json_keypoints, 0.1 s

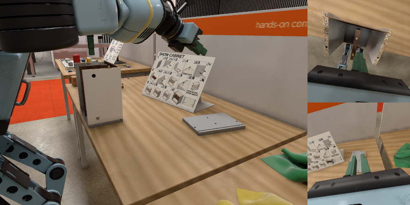R 590 -389 1086, 86 8 -50, 9 -100 0, 14. L 332 -12 1061, 0 -1 -100, -1 -100 1, 0. Base. Camera 153 -886 1139, 45 83 -33, 88 -48 1
{"right": {"points": [486.8, -398.8, 1145.8, 588.9, -372.7, 1085.9, 592.0, -406.3, 1086.0]}, "left": {"points": [331.5, -11.7, 1180.6, 331.5, -22.4, 1060.7, 331.6, -2.4, 1060.6]}, "base": [0.0, 0.0, 0.000]}

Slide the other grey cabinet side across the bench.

{"right": {"points": [490.6, -401.5, 1142.5, 592.4, -375.3, 1082.3, 595.5, -408.8, 1082.4]}, "left": {"points": [335.6, -14.3, 1178.9, 335.1, -24.8, 1058.9, 335.2, -4.5, 1058.9]}, "base": [38.6, -26.0, -0.002]}
